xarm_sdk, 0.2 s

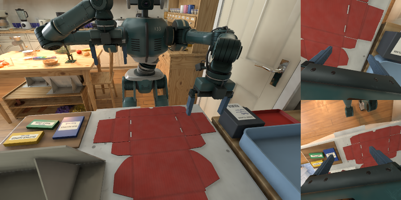R 380 -176 261, 0 0 -100, 0 100 0, 108. L 607 159 145, -1 -5 -100, 0 100 -5, 110. Base. Camera 981 -83 448, -83 10 -54, 12 99 1
right.set_servo_cartesian([380.1, -175.7, 261.5, 179.8, 0.0, -179.9])
right.set_gripper_position(838)
left.set_servo_cartesian([606.8, 158.8, 144.6, -176.9, -0.7, -179.8])
left.set_gripper_position(850)
base.move(0.0, 0.0, 0.0)

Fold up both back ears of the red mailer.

right.set_servo_cartesian([424.2, -171.8, 236.4, 179.3, 0.0, -180.0])
right.set_gripper_position(752)
left.set_servo_cartesian([606.8, 158.3, 139.4, -176.8, -0.8, -179.8])
left.set_gripper_position(736)
